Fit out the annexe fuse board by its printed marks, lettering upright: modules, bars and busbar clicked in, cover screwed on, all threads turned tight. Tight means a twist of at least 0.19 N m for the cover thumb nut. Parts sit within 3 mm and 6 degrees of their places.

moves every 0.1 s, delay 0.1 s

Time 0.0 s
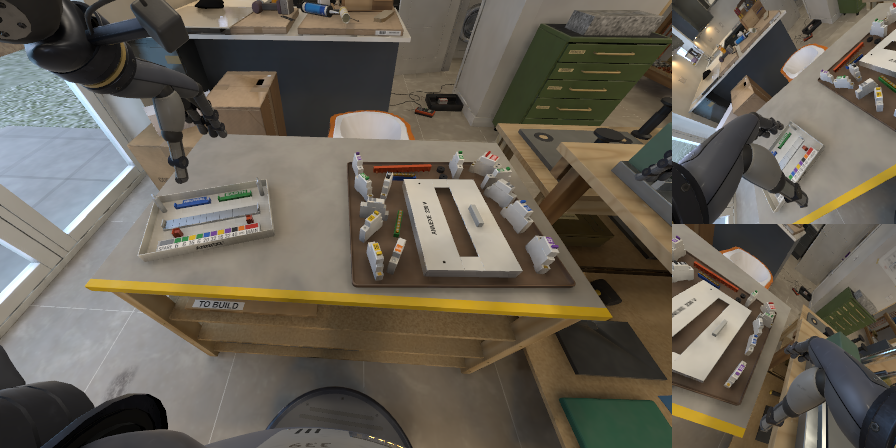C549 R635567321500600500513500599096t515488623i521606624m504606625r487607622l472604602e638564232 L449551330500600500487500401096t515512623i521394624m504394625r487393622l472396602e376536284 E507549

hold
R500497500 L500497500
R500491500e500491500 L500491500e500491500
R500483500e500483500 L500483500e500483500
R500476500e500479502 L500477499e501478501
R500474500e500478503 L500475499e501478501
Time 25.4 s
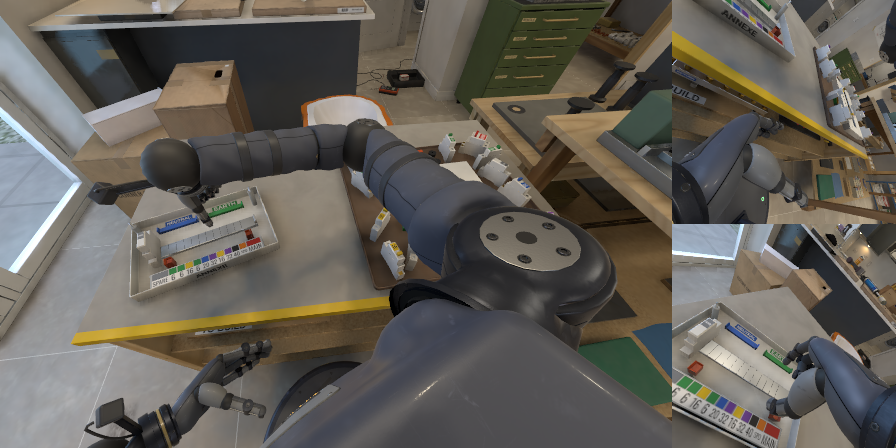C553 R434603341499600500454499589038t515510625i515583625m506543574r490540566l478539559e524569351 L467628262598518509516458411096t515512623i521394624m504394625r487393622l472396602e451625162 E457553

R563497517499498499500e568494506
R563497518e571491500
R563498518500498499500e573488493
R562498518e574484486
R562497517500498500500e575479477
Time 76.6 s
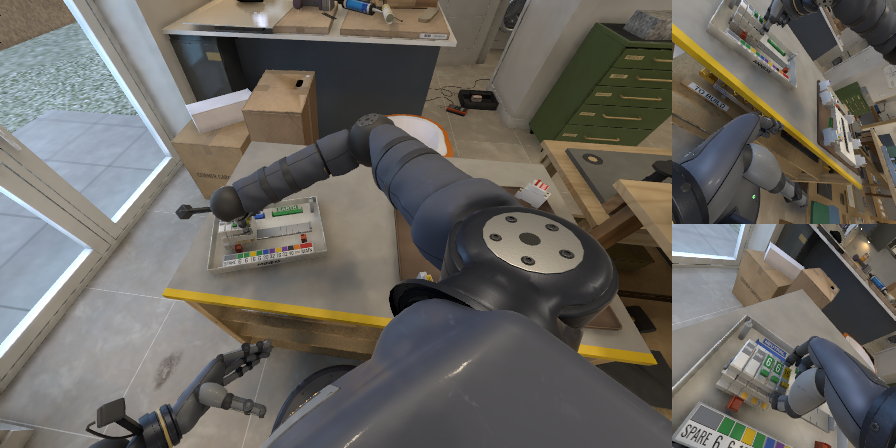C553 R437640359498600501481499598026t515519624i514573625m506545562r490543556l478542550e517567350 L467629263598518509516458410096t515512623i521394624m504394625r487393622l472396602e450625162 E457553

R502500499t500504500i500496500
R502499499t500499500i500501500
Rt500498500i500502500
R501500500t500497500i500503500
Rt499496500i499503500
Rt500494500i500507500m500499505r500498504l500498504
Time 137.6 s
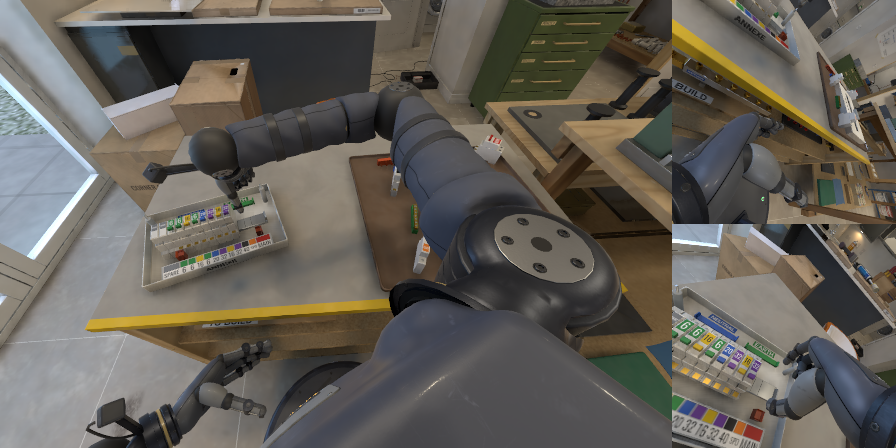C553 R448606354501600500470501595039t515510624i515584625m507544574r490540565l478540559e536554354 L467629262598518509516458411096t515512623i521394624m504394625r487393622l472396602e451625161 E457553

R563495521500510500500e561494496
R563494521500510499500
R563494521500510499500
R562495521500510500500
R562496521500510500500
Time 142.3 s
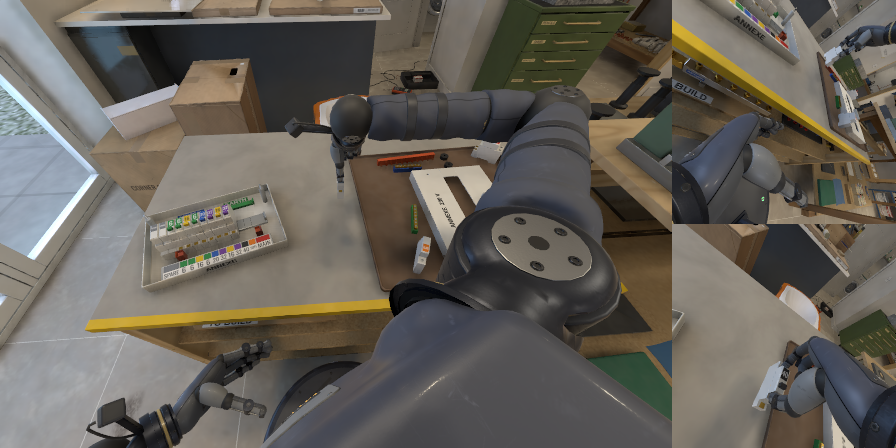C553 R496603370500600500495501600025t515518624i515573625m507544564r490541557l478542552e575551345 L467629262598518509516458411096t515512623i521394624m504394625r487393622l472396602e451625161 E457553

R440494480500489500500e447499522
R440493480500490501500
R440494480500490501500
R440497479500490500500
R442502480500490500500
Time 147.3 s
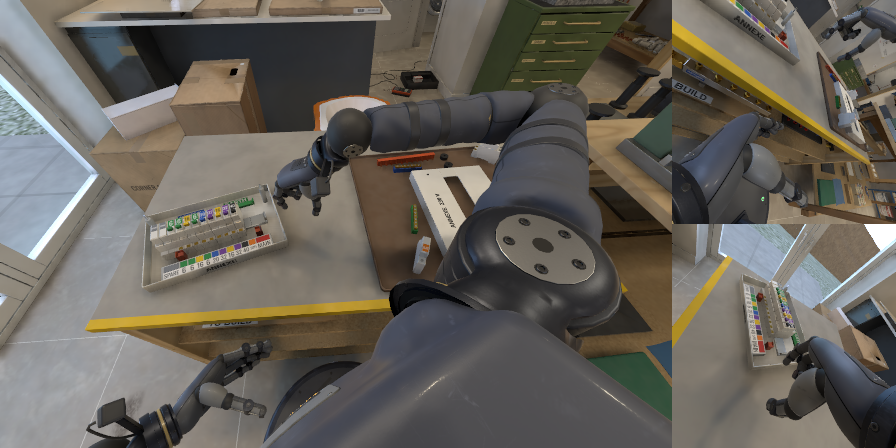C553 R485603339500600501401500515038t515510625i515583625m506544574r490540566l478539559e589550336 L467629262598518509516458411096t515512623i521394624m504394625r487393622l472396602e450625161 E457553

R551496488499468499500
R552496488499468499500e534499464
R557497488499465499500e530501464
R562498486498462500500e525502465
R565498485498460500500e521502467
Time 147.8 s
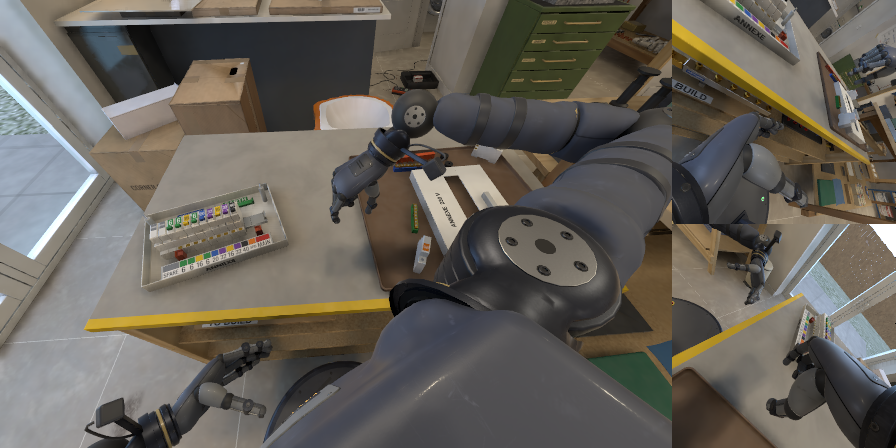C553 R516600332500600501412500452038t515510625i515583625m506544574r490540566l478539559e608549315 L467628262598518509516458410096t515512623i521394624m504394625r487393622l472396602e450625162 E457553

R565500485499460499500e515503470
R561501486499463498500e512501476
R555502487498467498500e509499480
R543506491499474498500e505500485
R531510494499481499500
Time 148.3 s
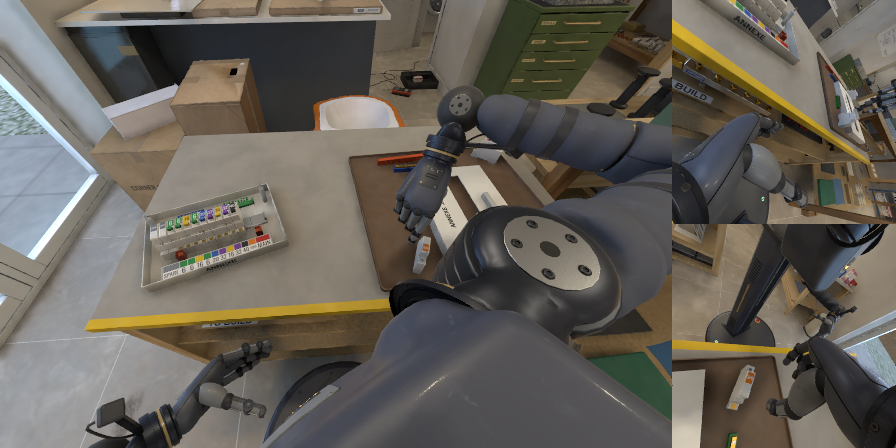C553 R544601324499600501454500411038t515510625i515583625m506544574r490540566l478539559e614550303 L467629262598518509516458411096t515512623i521394624m504394625r487393622l472396602e451625162 E457553

R518508497499489499500
hold
hold
hold
hold
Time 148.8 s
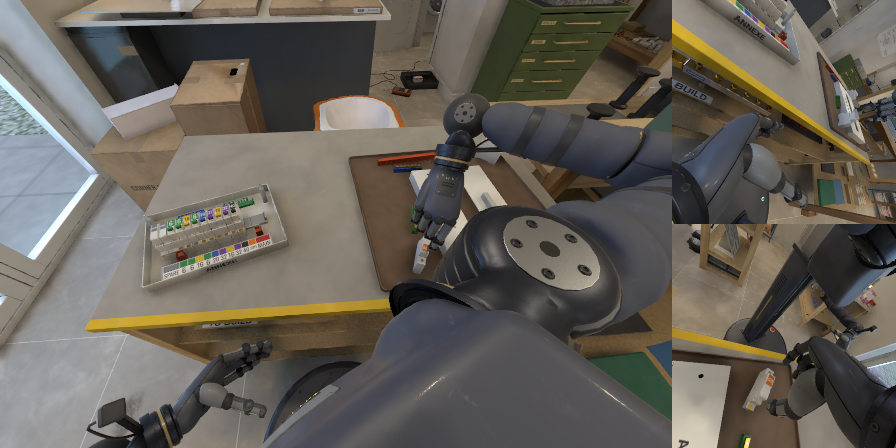C553 R551604323500600500467500406038t515510625i515583625m506544574r490540566l478539559e615550299 L467629262598518509516458411096t515512623i521394624m504394625r487393622l472396602e451625161 E457553

R501510501500499499500
R501520501
R500523501
R500521501t500504500i500495500
R500517500
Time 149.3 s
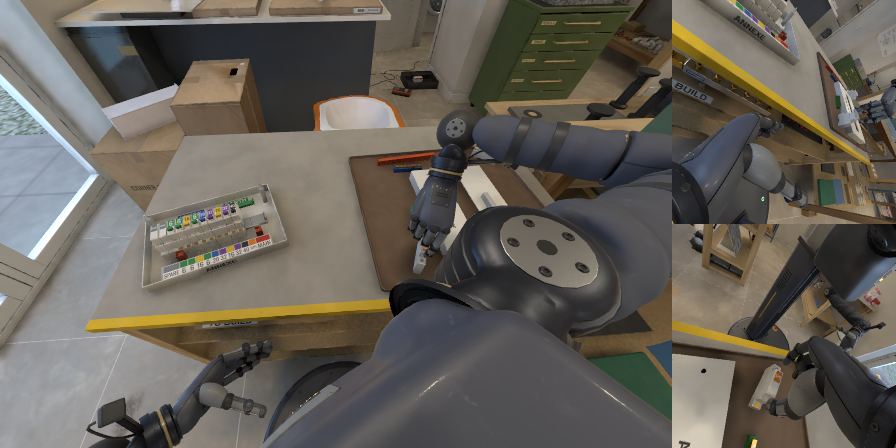C553 R551613324501600500467500405037t515511625i515582625m506544574r490540566l478539559e615549302 L467629262598518509516458411096t515512623i521394624m504394625r487393622l472396602e451625161 E457553

R500512500t500504500i500495500
R500506500t500504500i500495500
Rt500504500i500495500
Rt500504500i500495500
Rt500504500i500496500
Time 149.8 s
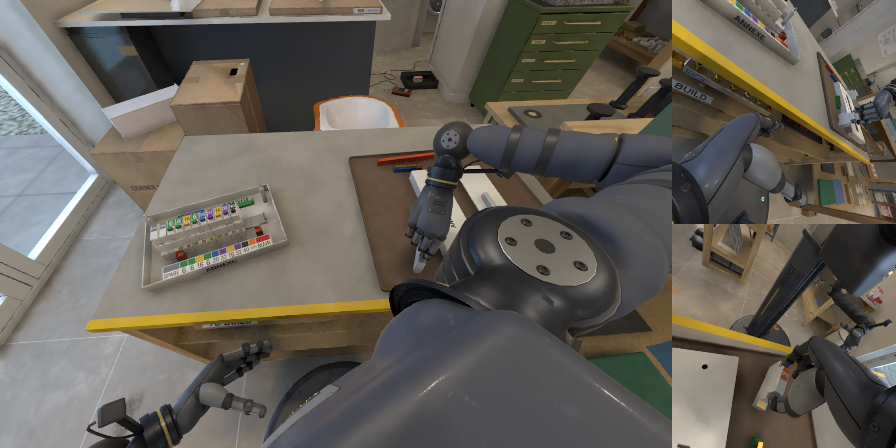C553 R551617324501600500467500405027t515517625i515574625m506544574r490540566l478539559e614549302 L467629262598518509516458411096t515512623i521394624m504394625r487393622l472396602e451625161 E457553

Rt500503500i500498500
Rt501508499i501493499m500500498r500500498l501500499
Rt501513498i502487498m500500497r500500497l501500497
Rt501514497i502486497m500500497
R499498500t501516497i501485497m500500497r500500497l501500497
R494488502500504499500i501485497m500500497r500500497
R485478504500509499500m500500497l500500498
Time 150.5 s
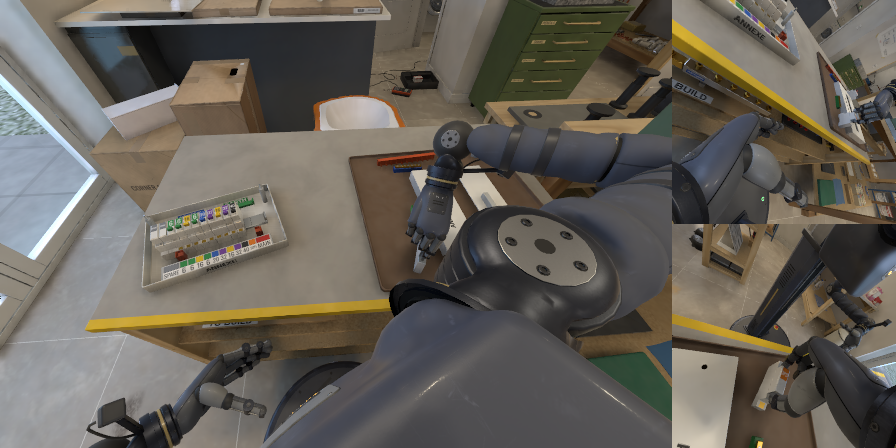C553 R550614324501600500465500406025t515518624i515573625m507544570r491540562l480539555e614549303 L467629262598518509516458411096t515512623i521394624m504394625r487393622l472396602e451625161 E457553

R469478508500519500500m500500497r500500497l500500498e496506509
R454484512500529500500
R445488514501535500500m500500497r499500497l500501498
R440490516501538500500
R438492516501539501500m500500497r500501498
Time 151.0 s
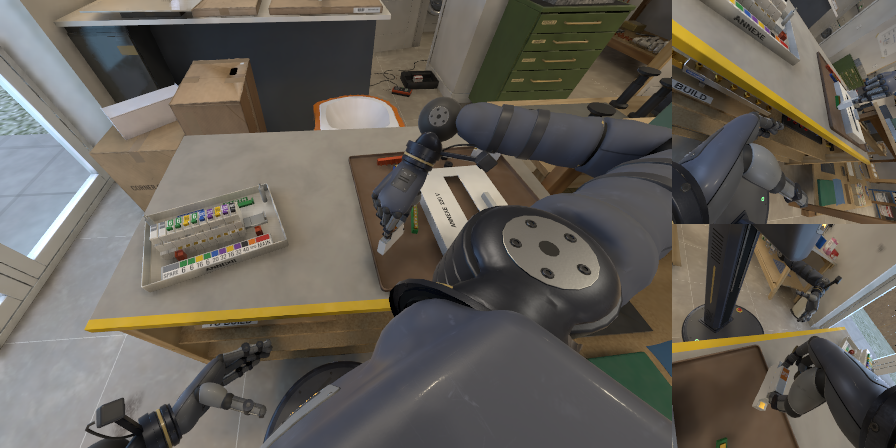C553 R525605331502600500422502438025t515518624i515573625m507544565r490540558l479540552e609550312 L467629262598518509516458411096t515512623i521394624m504394625r487393622l472396602e451625161 E457553

R439493516501539501500
R443494515501537501500m500501498r500502499l500501499
R446496514501535501500
R448497514501533501500
R448497513501533501500r499501499l500501500
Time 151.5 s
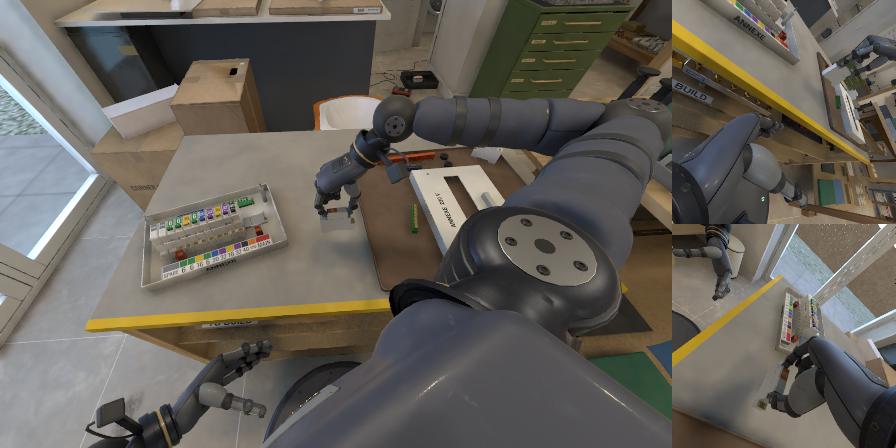C553 R495603339502600498400502501025t515518624i515573625m507545563r490542557l478541551e596550330 L467629262598518509516458411096t515512623i521394624m504394625r487393622l472396602e451625161 E457553

R447498514501534501500e453500540
R445499515501535501500e443498539
R443500515502536501500e432498537
R441502516502537500500
R440503517502538500500
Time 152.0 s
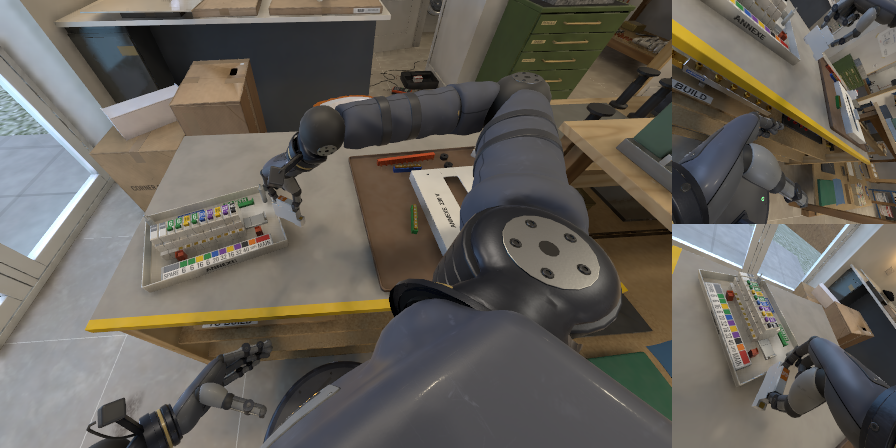C553 R468603346501600498417502556025t515518624i515573625m507545563r490542556l478542551e572550347 L467629262598518509516458411096t515512623i521394624m504394625r487393622l472396602e451625161 E457553

R444505515501536500500
R452507512501531500500
R467513509502522500500
R481517505502513500500e468506498
R492512503501506500500
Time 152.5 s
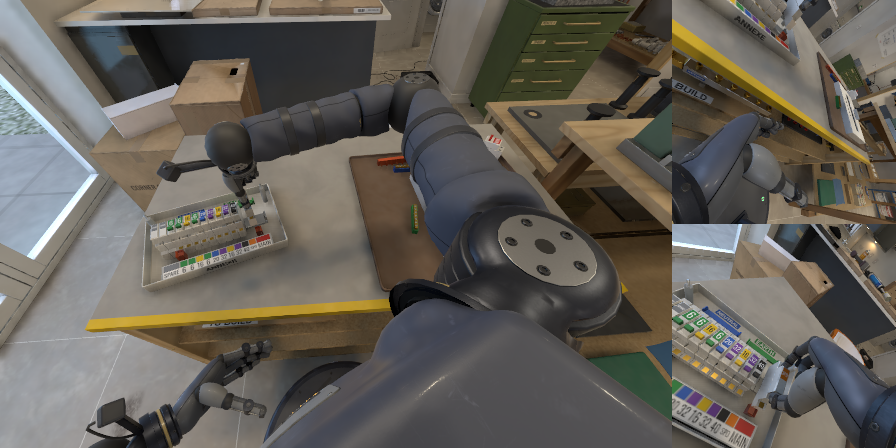C553 R443609353501600498460502592025t515518624i515573625m507545563r490542556l478542551e531553354 L467629262598518509516458411096t515512623i521394624m504394625r487393622l472396602e451625161 E457553

hold
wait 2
R500500500
hold
hold
R498501499501500501500
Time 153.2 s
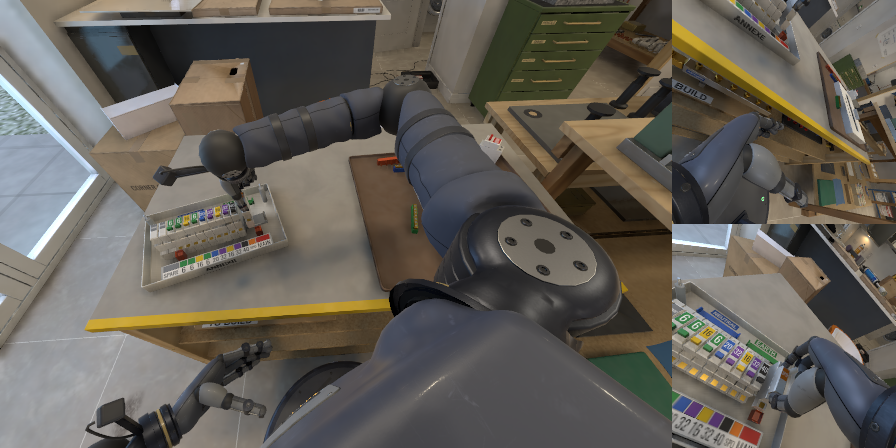C553 R442610353501600498461502592025t515518624i515573625m507545563r490542556l478542551e529553354 L467629262598518509516458411096t515512623i521394624m504394625r487393622l472396602e451625161 E457553

R495503498502500501500
R495506498
R496509498
R498510499
R499509500
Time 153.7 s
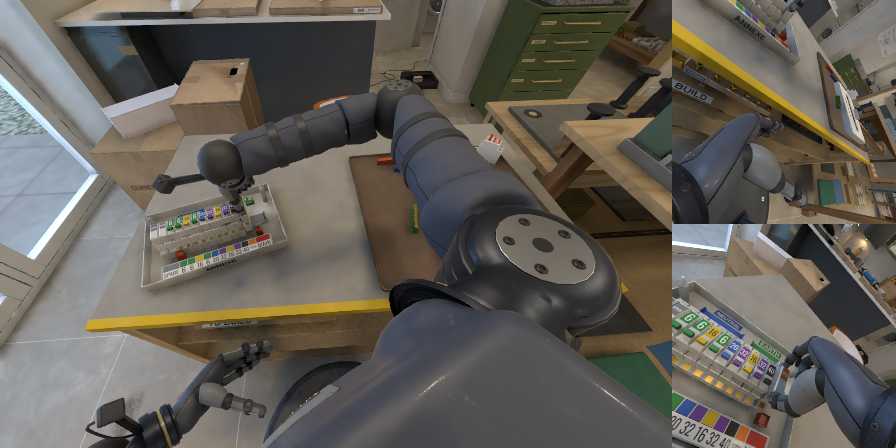C553 R440614352500600500461500592026t515518624i515573625m507545563r489542556l478542551e527556353 L467629262598518509516458411096t515512623i521394624m504394625r487393622l472396602e451625161 E457553

R500508500
R500508499
R500510499
R500514499
R501518500
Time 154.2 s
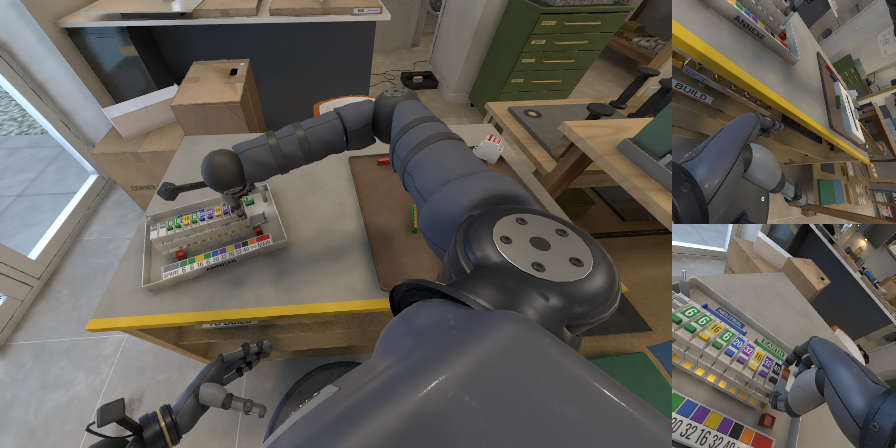C553 R439617353499600501461499592025t515518624i515573625m507545563r489542556l478542551e526557354 L467629262598518509516458410096t515512623i521394624m504394625r487393622l472396602e450625162 E457553

R501520500
hold
hold
R502511500
R502505500t501512498i502489498r500501500e499497500
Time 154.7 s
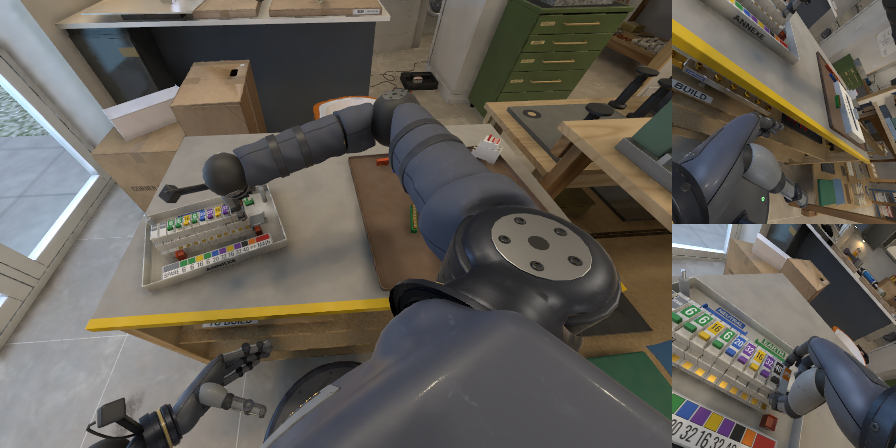C553 R439618353498600501462498592026t515518624i515572625m507545563r489542556l478542551e526559354 L467629263598518509516458410096t515512623i521394624m504394625r487393622l472396602e450625162 E457553

R501502500t500504500i500496500r500501500
R501500500t500499500i500501500r500499500
Rt500498500i500502500r500499500
Rt500497500i500503500
Rt500496500i500504500
Rt500494500i500510500m500499505r500500503l501498502
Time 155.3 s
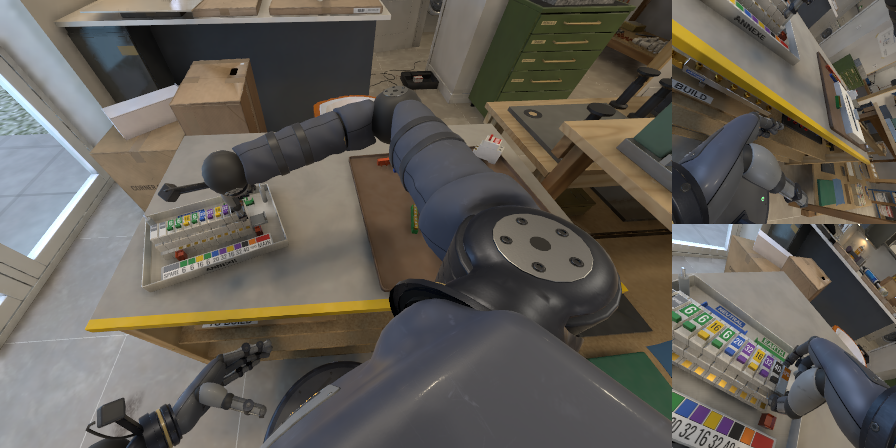C553 R440617353500600500461500592030t515514624i515575625m507545563r490542556l478542551e527557353 L467629262598518509516458411096t515512623i521394624m504394625r487393622l472396602e451625161 E457553

Rt500496500i500511500m500498507r500499504l500499503
Rt500498500i500509500m500499508r500499507l501498505
R500497500i500504500m500500506l500499503
R500486500i500499500m500501504r500500504
R503473501i500497500l500500502
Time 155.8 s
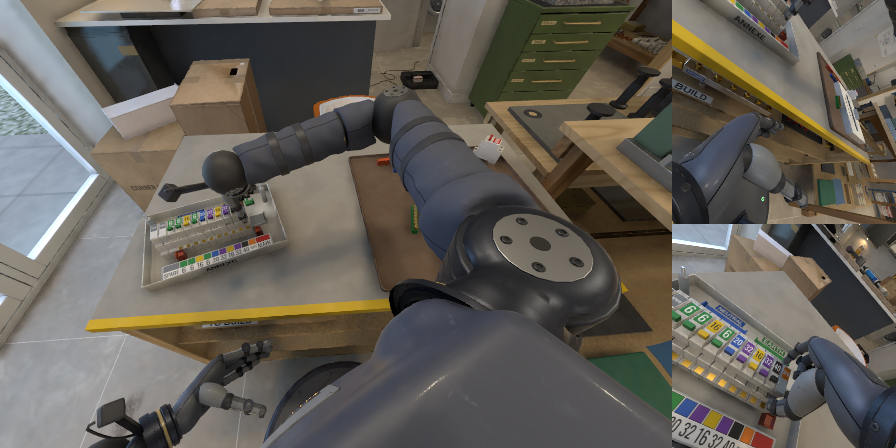C553 R440616352500600500461500592040t515510624i515587625m507543572r490541563l478540556e527556353 L467629262598518509516458411096t515512623i521394624m504394625r487393622l472396602e451625161 E457553

R514466505500498500500m500500501r500500502
R527465511500496500500
R541471518500494500500m500500501l501500502e550484502
R551478523500493500500e564487496
R556482524499492500500e569493490
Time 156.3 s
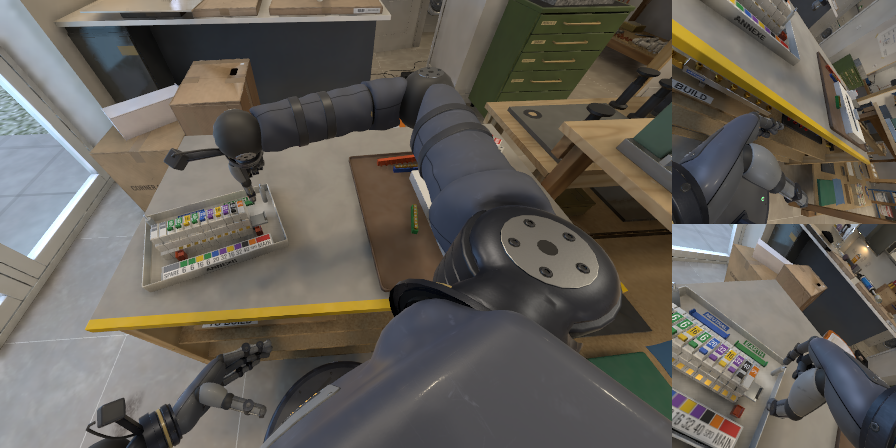C553 R451601357500600500456499590039t515510624i515584625m507544574r490541566l478539558e541550354 L467629262598518509516458411096t515512623i521394624m504394625r487393622l472396602e451625161 E457553

R556483524499491499500e567496484 Le501499500
R556485524500491499500
R556487524500492500500
R556488525500492500500
R557489525500491499500
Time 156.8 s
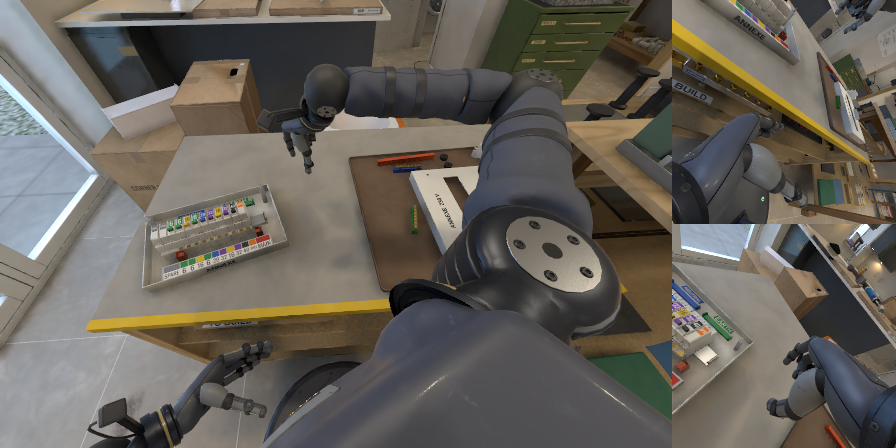C553 R485592372499600500441500581039t515510624i515584625m507544574r490541566l479539559e583548341 L467629262598518509516458411096t515512623i521394624m504394625r487393622l472396602e451625161 E457553

R556491524500491499500
R554493523500492499500
R548495521500493500500
R539497517500494500500e517504481
R522498510e508504491
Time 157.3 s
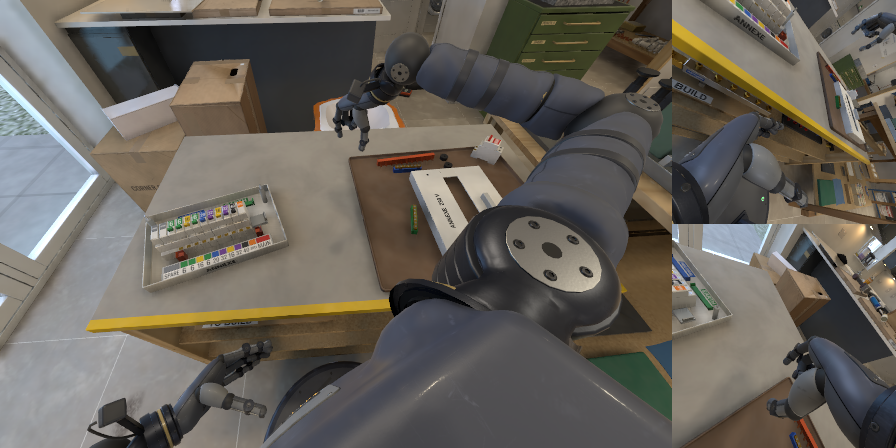C553 R514587384499600500430500571039t515510624i515584625m507544574r490541566l479539559e600549326 L467629262598518509516458411096t515512623i521394624m504394625r487393622l472396602e451625162 E457553

Re502502498
R500500500
hold
B500500501
R500500500 B500500506
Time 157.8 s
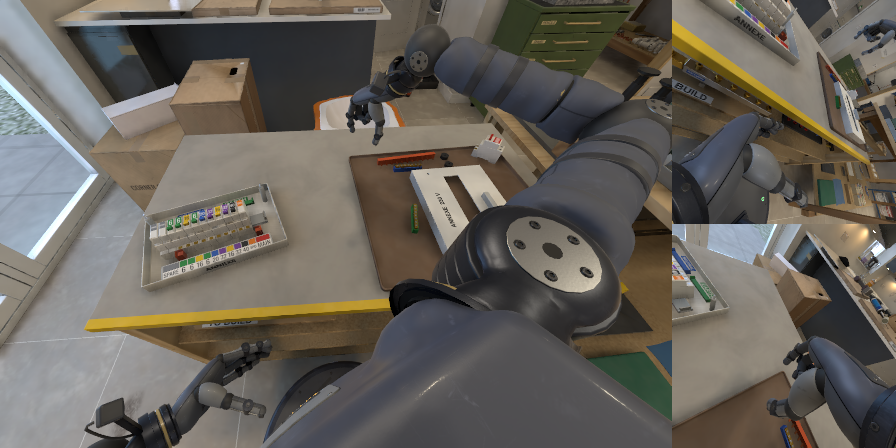C553 R517586386500600500429500570039t515510624i515584625m507544574r490541566l479539559e601549325 L467628262598518509516458411096t515512623i521394624m504394625r487393622l472396602e451625162 E457553

B500500515
B500500526
R498500500500499500500 B500500537
R498500500 B500500546
B500500554
